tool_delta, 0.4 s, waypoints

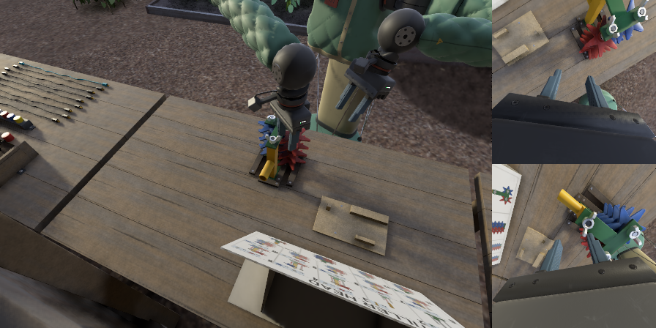R 80 500 470, 0 100 0, -40 0 91, 47. L 248 475 540, -35 93 -14, -40 -1 91, 47. Camera 698, -5 79 61, 100 6 0

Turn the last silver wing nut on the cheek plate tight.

R534487502500500479499 L500500500
